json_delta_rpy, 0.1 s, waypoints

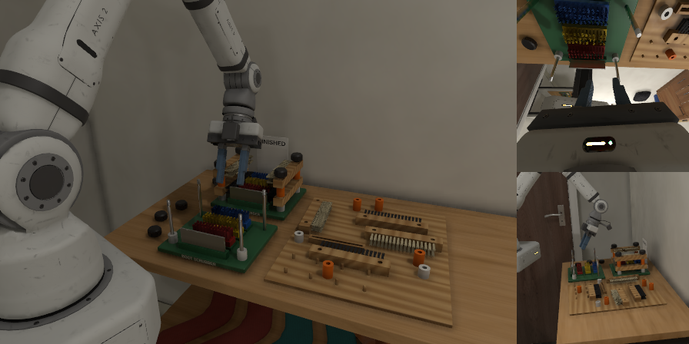R 457 72 169, -43 -23 -87, 48 -88 -1, 35. Camera -41 -498 491, 66 65 -38, 69 -72 -2

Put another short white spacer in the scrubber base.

{"arm": {"position": {"x": 70.8, "y": -72.4, "z": -36.3}, "rotation": {"roll": -0.4, "pitch": 0.0, "yaw": -23.8}}}
